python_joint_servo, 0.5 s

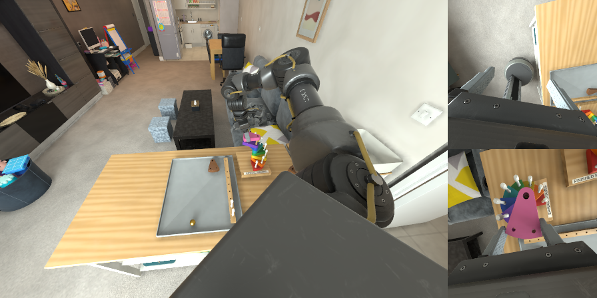R joints 109 54 -135 81 -78 7 -118, 467 -591 233, -19 -24 -95, -78 62 -1, 67. L joints 138 40 -125 120 -71 29 -170, 450 299 429, 0 0 -100, 44 -90 0, 110. Torso joints 916. Base. Head -45 45. Camera 108 -58 755, 50 -50 -71, -71 -71 0
right.servo_j([1.904, 0.936, -2.364, 1.412, -1.364, 0.127, -2.062])
right.gripper.move(0.067)
left.servo_j([2.401, 0.693, -2.185, 2.090, -1.234, 0.514, -2.963])
left.gripper.move(0.110)
torso.move(0.916)
base.move(0.000, 0.000, 0.000)
head.move(-0.785, 0.784)

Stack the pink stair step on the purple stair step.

right.servo_j([1.835, 0.928, -2.359, 1.393, -1.311, 0.108, -2.051])
right.gripper.move(0.050)
left.servo_j([2.401, 0.695, -2.185, 2.091, -1.234, 0.513, -2.963])
